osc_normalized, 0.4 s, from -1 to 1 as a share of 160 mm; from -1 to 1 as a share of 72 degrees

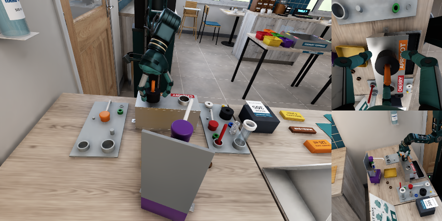R 361 -32 157, 0 0 -100, -77 64 0, 78, tips 0 -48 153, 41 24 152, -40 23 153. Base. Camera 898 -79 505, -77 15 -62, 12 99 10

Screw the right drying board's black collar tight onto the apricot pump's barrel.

[0.000, 0.000, 0.000, 0.000, 0.000, 0.000, -0.08, 0.000, 0.000, 0.000, 0.000, 0.000, 0.000, -0.010, 0.004, 0.000, 0.000, 0.000, 0.000]
